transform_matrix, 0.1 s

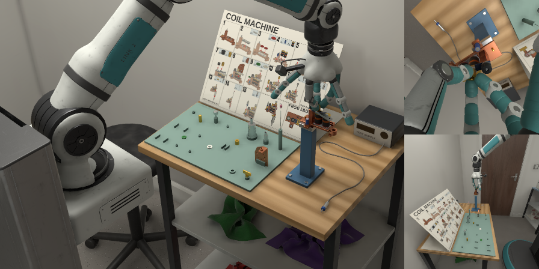R 666 -142 248, 0 0 -100, 99 13 0, 6, tips 0 -10 146, 105 -34 136, 7 9 146, -7 9 147, -103 -34 138. Base. Camera -444 -944 1162, 54 60 -59, 71 -70 -6
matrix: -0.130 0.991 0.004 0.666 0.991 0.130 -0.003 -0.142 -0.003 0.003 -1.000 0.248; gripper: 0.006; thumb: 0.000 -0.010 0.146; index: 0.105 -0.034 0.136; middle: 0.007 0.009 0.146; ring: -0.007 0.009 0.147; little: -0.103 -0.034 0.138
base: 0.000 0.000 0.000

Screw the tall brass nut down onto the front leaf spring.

matrix: -0.130 0.991 0.003 0.666 0.991 0.130 -0.003 -0.142 -0.003 0.003 -1.000 0.248; gripper: 0.000; thumb: 0.000 0.004 0.136; index: 0.099 -0.032 0.140; middle: -0.001 -0.002 0.139; ring: 0.002 -0.002 0.138; little: -0.099 -0.033 0.141
